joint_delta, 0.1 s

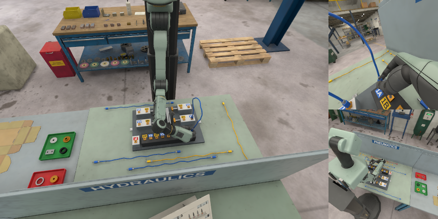R joints -2 20 76 59 -96 -25, 531 230 129, -57 48 -66, 64 77 1, 1, tips 24 41 148, 22 69 150, 8 55 75, -14 52 67. Torso joints 744. Base. Camera 1070 81 1033, -62 -4 -79, -5 100 -1

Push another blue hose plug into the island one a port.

R505497489510515467499t501517495i503483494m500500500r500500500 B500500500
